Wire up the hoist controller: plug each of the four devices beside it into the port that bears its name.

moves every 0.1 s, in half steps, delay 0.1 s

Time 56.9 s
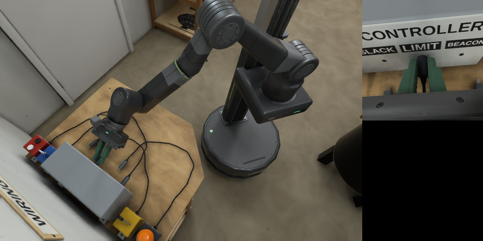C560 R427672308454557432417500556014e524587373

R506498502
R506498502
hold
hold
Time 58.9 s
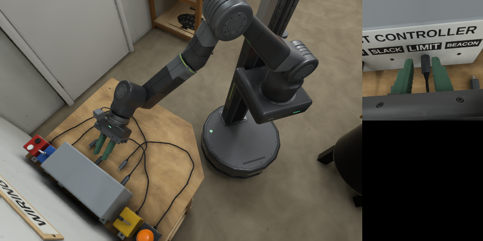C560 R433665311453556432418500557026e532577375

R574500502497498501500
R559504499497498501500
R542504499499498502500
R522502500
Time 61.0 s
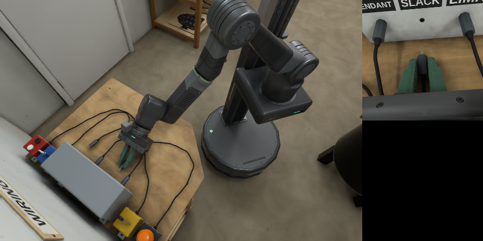C560 R446681307454554430416500555014e531582367

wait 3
R503476502
R504450508
R500432514
R486434520
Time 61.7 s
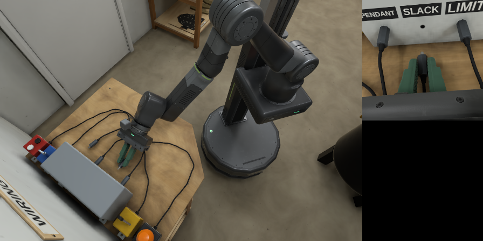C560 R446674308454554430416500555014e534576370

R460454533
R436478543
R423494549
R421500548499502502500
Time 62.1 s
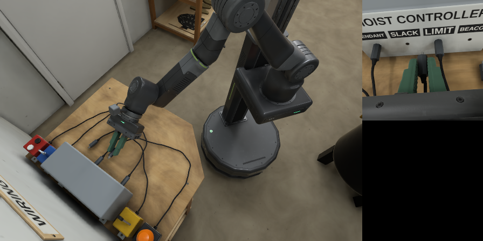C560 R436666316454554430416500555014e529579378

R428508538
R435516523
R454524503
R477524487
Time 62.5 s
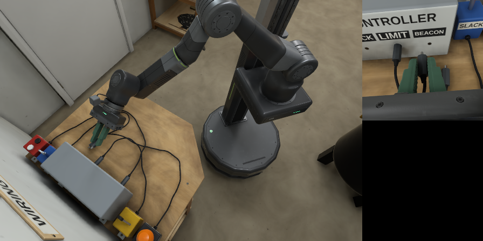C560 R420669323453554430417500556014e521588382

R495514487
hold
R503500499
hold
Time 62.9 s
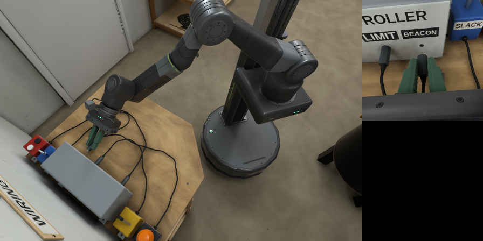C560 R418672321453554430417500556014e520590381

hold
R498498492501502498500
R494498484
R491498482
R491498484
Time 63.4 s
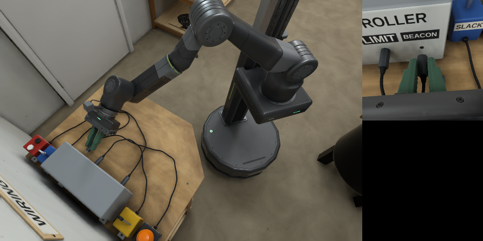C560 R417672319453555431418500557014e519592380

R491498484
R489498480
R487498477
R484498474
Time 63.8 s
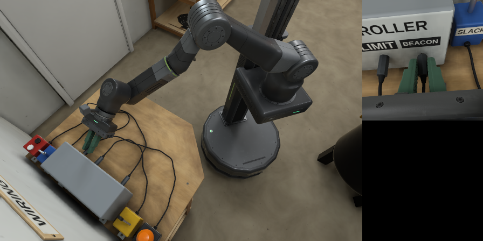C560 R415672317453555431417501556014e518594379

R486498478
R490498483
R495498489
R499498497
